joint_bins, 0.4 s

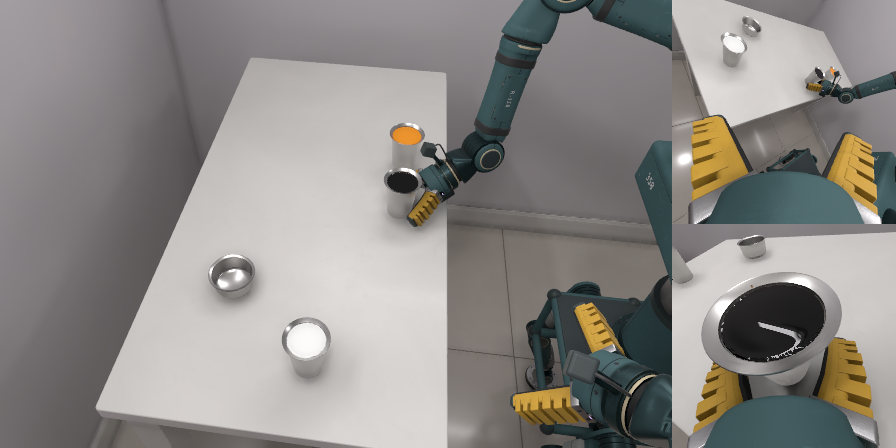R joints 10 67 -1 105 149 47 -15, 639 -107 23, 78 41 -47, 47 -88 0, 73. L joints 38 17 -5 114 53 57 75, 470 364 279, 50 -66 -56, -52 -74 42, 87. Torso joints 116. Camera 675 691 840, 8 -66 -75, -99 -13 1

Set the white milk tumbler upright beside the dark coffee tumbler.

135 112 122 166 124 149 120 255 127 154 142 127 173 92 85 254 128
